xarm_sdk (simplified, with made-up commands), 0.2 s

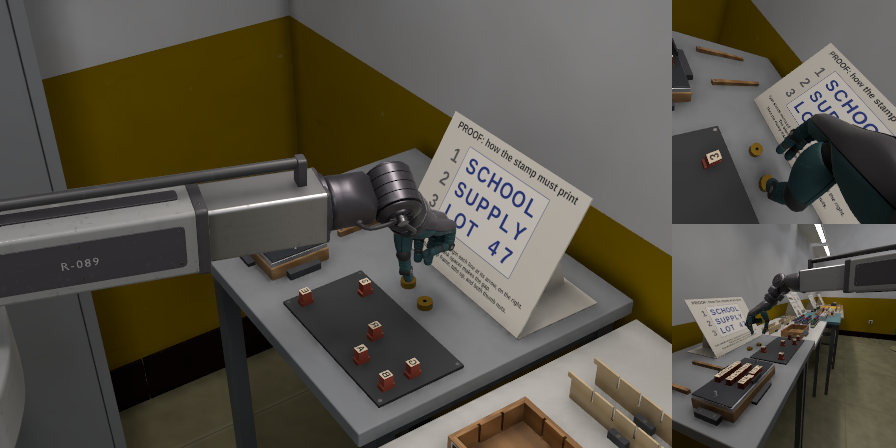R 746 15 76, 0 1 -100, 81 59 1, 35, tips 15 21 122, 24 71 123, 6 71 123, -9 31 78, -19 33 70. Base. Camera 175 -1033 963, 32 76 -56, 91 -41 -4
arm.set_servo_cartesian([745.9, 15.1, 76.0, 179.7, -0.5, 126.0])
arm.set_gripper_position(321)
arm.move_thumb(15.3, 20.9, 122.2)
arm.move_index(23.5, 71.1, 123.4)
arm.move_middle(6.0, 71.1, 122.8)
arm.move_ring(-8.6, 31.2, 78.1)
arm.move_little(-18.8, 32.6, 70.4)
base.move(0.0, 0.0, 0.0)

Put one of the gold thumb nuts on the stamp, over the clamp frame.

arm.set_servo_cartesian([751.5, 4.4, 67.0, 179.7, -0.4, 127.0])
arm.set_gripper_position(277)
arm.move_thumb(15.3, 23.9, 122.2)
arm.move_index(23.5, 71.1, 122.4)
arm.move_middle(6.0, 72.1, 122.8)
arm.move_ring(-8.7, 31.1, 78.6)
arm.move_little(-18.3, 32.9, 70.7)
base.move(0.2, 0.0, 0.0)
